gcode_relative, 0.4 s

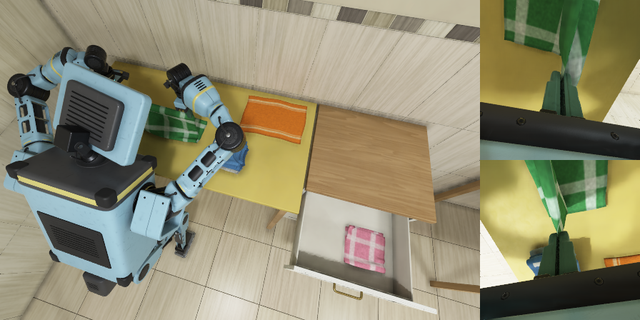R 498 -166 1001, -9 0 -100, 100 0 -9, 2. L 492 187 1001, -9 0 -100, -100 0 9, 3. Base. Camera -12 -561 1787, 41 13 -90, 29 -96 -1

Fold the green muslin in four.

T1 G91 G1 X-47.5 Y0.2 Z10.2 A0.2 B-4.8 C0.2 S0.0
T2 G91 G1 X-46.9 Y0.5 Z10.3 A0.3 B-4.9 C-0.1 S0.0
